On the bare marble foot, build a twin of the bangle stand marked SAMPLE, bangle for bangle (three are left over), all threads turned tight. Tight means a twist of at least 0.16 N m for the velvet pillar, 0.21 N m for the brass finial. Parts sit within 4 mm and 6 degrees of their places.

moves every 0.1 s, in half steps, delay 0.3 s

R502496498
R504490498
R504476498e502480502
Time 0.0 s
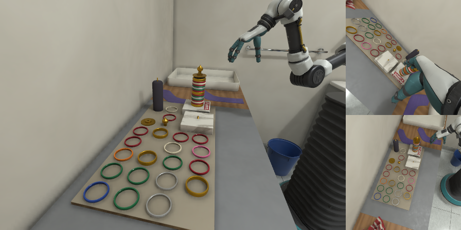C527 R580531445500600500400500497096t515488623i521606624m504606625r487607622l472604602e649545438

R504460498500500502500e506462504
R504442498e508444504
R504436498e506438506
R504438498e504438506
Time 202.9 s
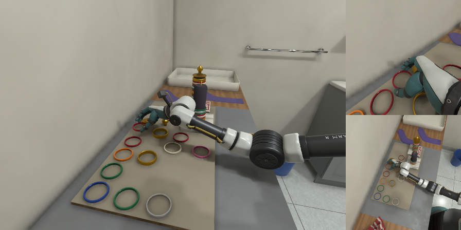C527 R467595416429567480465491593064t516507624i524585626m506587625r490541562l479540556e577584359

R558390505500482500500
R567394509500478500500
R577402514500474500500
R583408518500472500500
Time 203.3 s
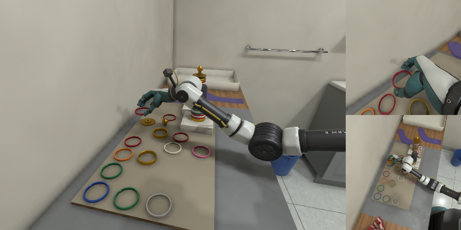C527 R473575416430567475459491591064t517507624i524585626m506587625r490541562l479540556e578580364

R589416524500470500500
R594422529500466500500
R598428533500464500500
R602434535500462502500
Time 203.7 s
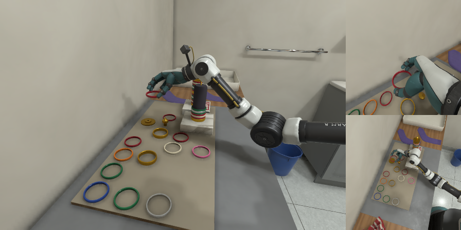C527 R486557418434567465446491584064t517507624i524585626m506587625r490541562l479540556e585575375

R606444535500462502500
R608452535500464500500
R610468533500464500500
R609486527500466500500
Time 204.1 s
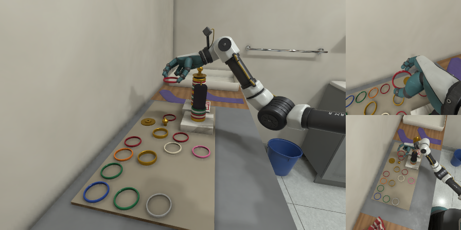C527 R504544424444567452429490569064t517507624i524585626m506587625r490541562l479540556e596565388

R593512520500470500500
R567536511500478500500
R536542502498486500500
R516528499
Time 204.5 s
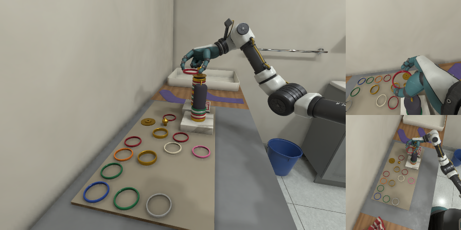C527 R526538431458567439413490549064t517507624i524585626m506587625r490541562l479540556e611555398

hold
hold
hold
hold
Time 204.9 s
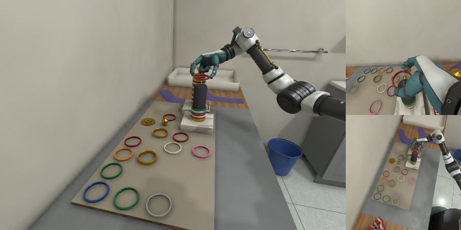C527 R533545432463567435410490542064t517507624i524585626m506587625r490541562l479540556e617556399

R504512496
R504528496
R506536498
R504532498
R504528496
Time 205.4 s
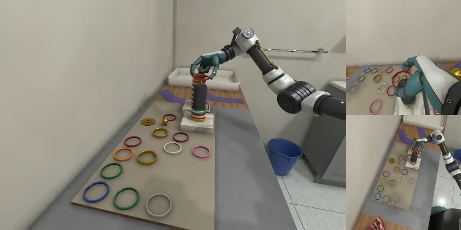C527 R533546432463567435410490542064t517507624i524585626m506587625r490541562l479540556e619557400

R502528496
R504532496
R504538498
R504554498
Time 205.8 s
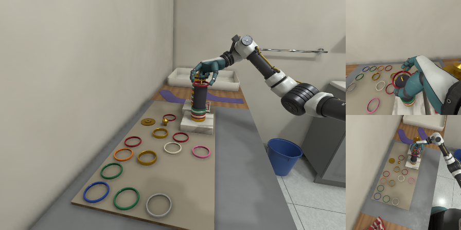C527 R533552432463567435410490542064t517507624i524585626m506587625r490541562l479540556e623559400

R502568496
R502576496
R502574496
R504558498
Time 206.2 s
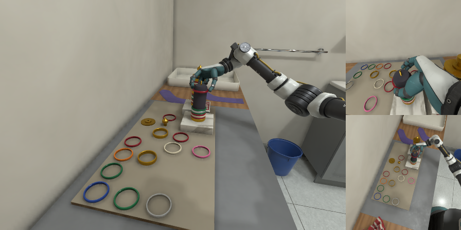C527 R533560432463566435410490542064t517507624i524585626m506587625r490541562l479540556e627560401

R504540496t498502500l500500501
R504518496502500500500t498499500i500501500m500501500r500500501
Rt498495500i500505500m500504500r500500502l500499502
Rt499492500i500507500m500506500l501499503
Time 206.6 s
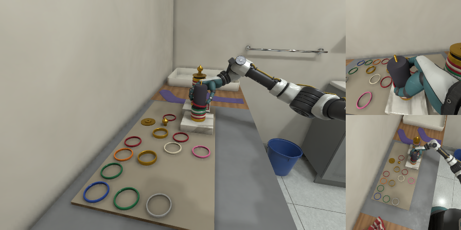C527 R533575432463566435410490542061t517509624i524585626m506586625r490541562l479540556e632562401

Rt499492500r500500502
Rr500500502
Rt500498500
hold
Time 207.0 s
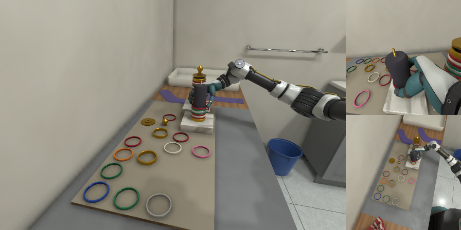C527 R533577432463567435410490541069t515506624i524589626m506589625r490541564l479539558e633563401

hold
R511476511
R519454525
R524422531500502500500
R521402521500506500500
R508386500502510500500
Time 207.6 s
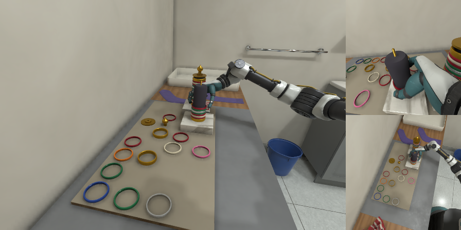C527 R533577433463567435410490542076t515501624i524592626m506592625r491541566l479539560e632563401

R495380480502514500500
R476386461504518498500
R459398448502520498500
R439420433502516500500
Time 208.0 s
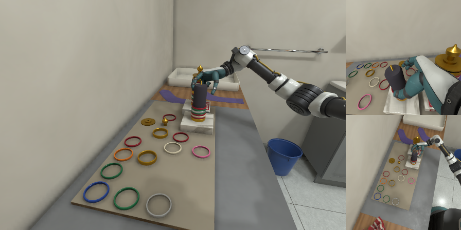C527 R536561438461567437411490544076t515501624i524592626m506592625r491541566l479539560e628559401

R426440425502512500500
R416464418
R412484416500500500500
R412506416500494502500
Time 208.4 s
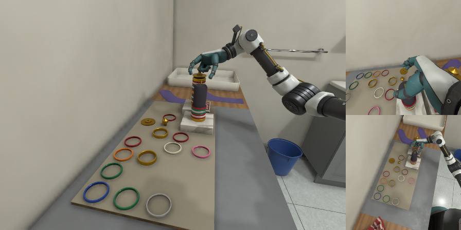C527 R529542430455569443417490554076t515501624i524592626m506592625r491541566l479539560e621559400

R414522418498488502500
R420538420498484502500
R424546420498480502500
R426558421498476502500
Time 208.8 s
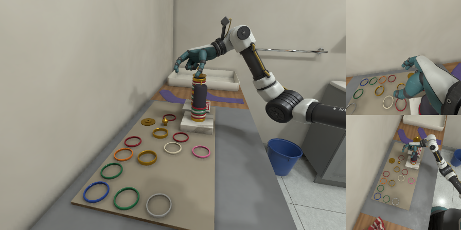C527 R513538415454569444417490555076t515501624i524592626m506592625r491541566l479539560e602564392

R430562421496474502500
R436570423496472502500
R444576425496472502500
R450582428496472502500
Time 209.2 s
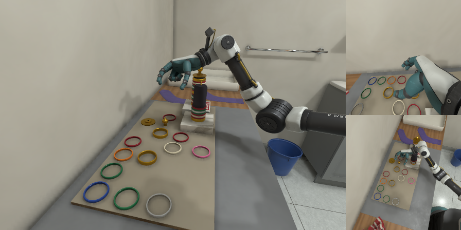C527 R498547400461567437411490545076t515501624i524592626m506592625r491541566l479539560e591569383

R457586430496474502500
R463592434496476502500
R469596437498478502500
R477602447498480500500
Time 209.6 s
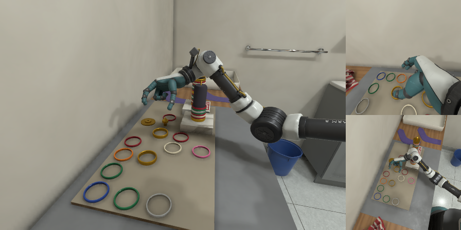C527 R487562386472565429405490528076t515501624i524592626m506592625r491541566l479539560e583573375

R486600459498484500500
R493592472498490500500
R499574484
R502544492500498500500
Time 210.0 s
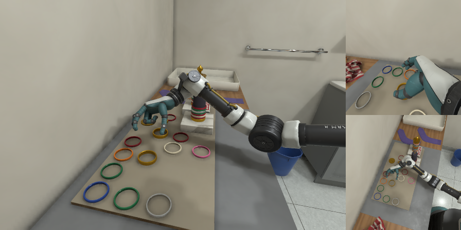C527 R481580374483563425401490513076t515501624i524592626m506592625r491541566l479539560e579577368

hold
hold
hold
hold
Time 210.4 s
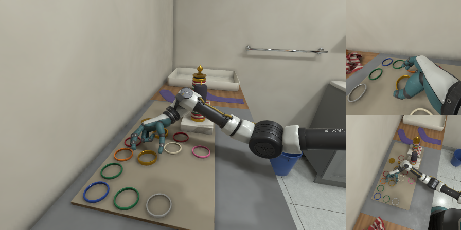C527 R480596371487562423401490508076t515501624i524592626m506592625r491541566l479539560e579580366

R502496498
R502498498
R502508500
R502520500
R502528500
R502528498
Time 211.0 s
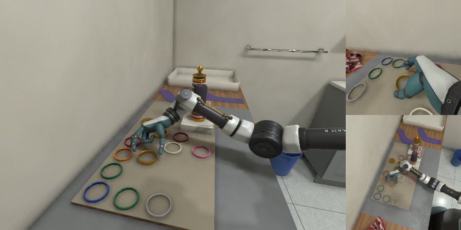C527 R480596371487563423401490508076t515501624i524592626m506592625r491541566l479539560e579580366

R504518498
hold
hold
Rt500505500i500497500m500495500
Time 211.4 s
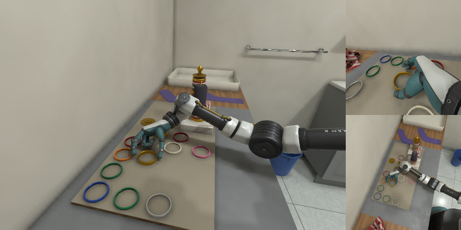C527 R480601371487563423401490508076t515501624i524592626m506592625r491541566l479539560e579580365

hold
Rt500505500i500497500m500495500
Rt500505500i500497500m500496500
Ri500497500
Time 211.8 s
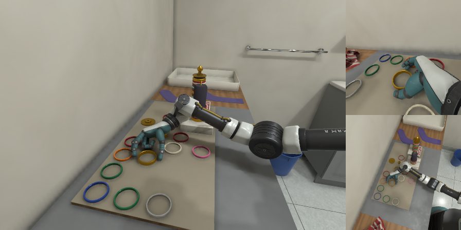C527 R480602371487563423401490508072t515503624i524591626m506590625r491541566l479539560e579580365

Rt500499500i500496500m501500500
Rt500502500i500501500m500499500
Rt500504500i500501500m500498500r500500499l500500499
Rr499500498l500500498
Rr499500497
Rm500497500l500500498
Rl500501498
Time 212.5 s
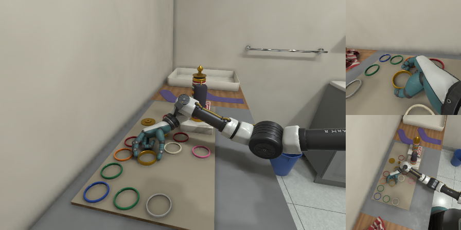C527 R480602371487563423401490508066t515507624i524587626m506587625r491541565l479539559e579580365

Rr500500499
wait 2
R502492496
R502488496
R502486496
R504486498
R504484498
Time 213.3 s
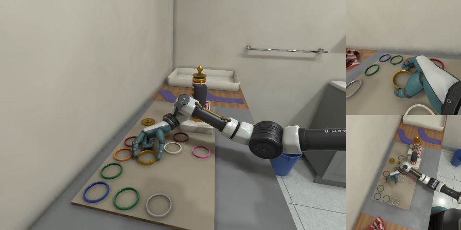C527 R480602371487563423401490508065t515507624i524587626m506587626r490540562l478540556e579580365

R504478498
R504470498
R504460498
R504440498
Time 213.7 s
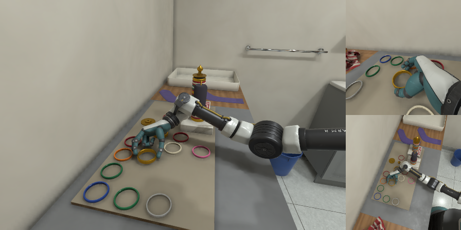C527 R480600371487563423401490508065t515507624i524587626m506587626r490540562l478540556e579580365

R502420498500502502500
R504398500500504502500
R506386502500506500500
R515380513500508500500
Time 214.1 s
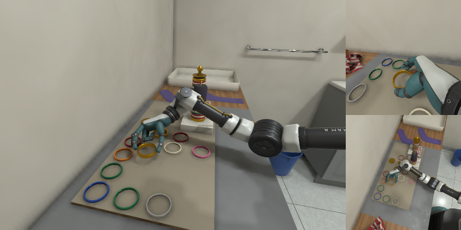C527 R480592371487563423401490509065t515507624i524587626m506587626r490540562l478540556e579579366

R525382525500510500500
R542396544500510500500
R555408559500510500500
R566422571500510500500
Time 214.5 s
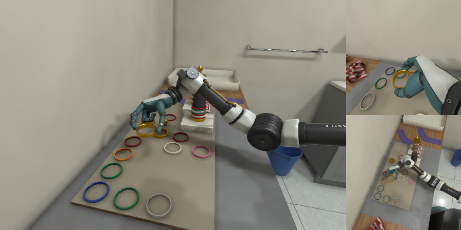C527 R481572373483563424401490513065t515507624i524587626m506587626r490540562l478540556e578574368

R574432577500510500500
R578442578500510500500
R580446580500508500500
R578450580500508500500
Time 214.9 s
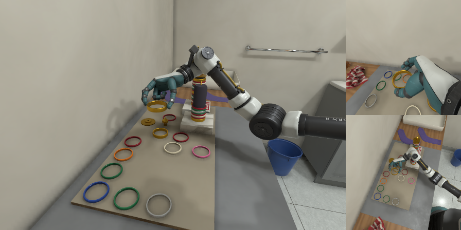C527 R490556385478563425403490520065t515507624i524587626m506587626r490540562l478540556e582569375

R580452582500508500500
R582454582
R582458582500506500500
R584464582500506500500
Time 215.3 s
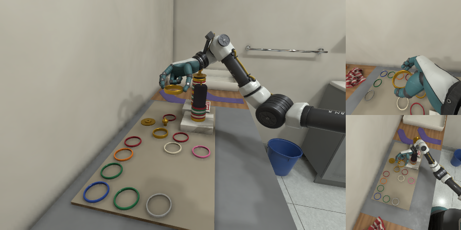C527 R504547401474563427404490525065t515507624i524587626m506587626r490540562l478540556e591564385

R584472582500506500500
R584484582500506500500
R578500576500506500500
R559524557502506500500
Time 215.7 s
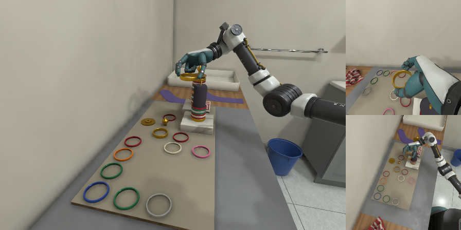C527 R519540417471563428405490529065t515507624i524587626m506587626r490540562l478540556e600556392

R538540532502504500500
R519534513
R508516502
hold
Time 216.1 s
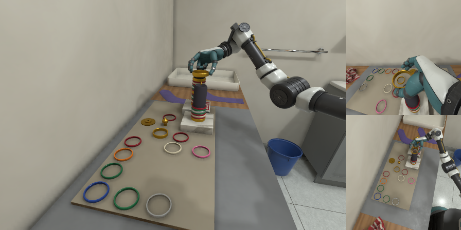C527 R532541431468563429406489533065t515507624i524587626m506587626r490540562l478540556e607551396

hold
hold
hold
hold
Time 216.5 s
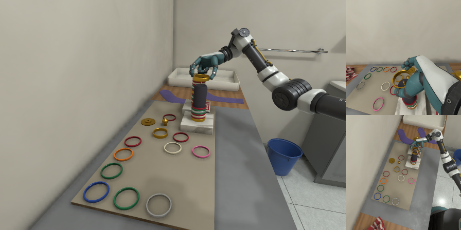C527 R533545432468563429406490533065t515507624i524587626m506587626r490540562l478540556e610553398

R504496494
hold
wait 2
R504512494
R504528492
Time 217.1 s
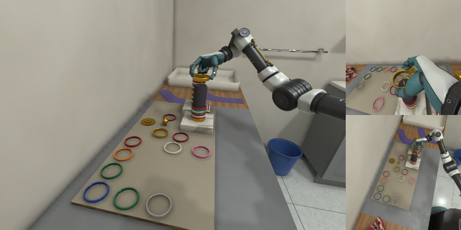C527 R533545432468563429406490533065t515507624i524587626m506587626r490540562l478540556e611553398

R504538494
R504532496
R502530496
R502528496
R502532496
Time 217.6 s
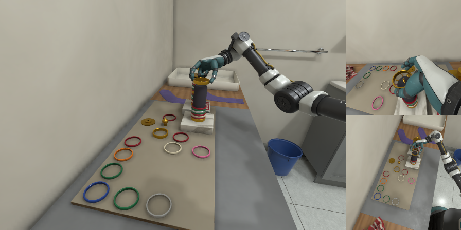C527 R533551432468563429406490533065t515507624i524587626m506587626r490540562l478540556e615557399

R504538496
R504548496
R504558496
R504562496
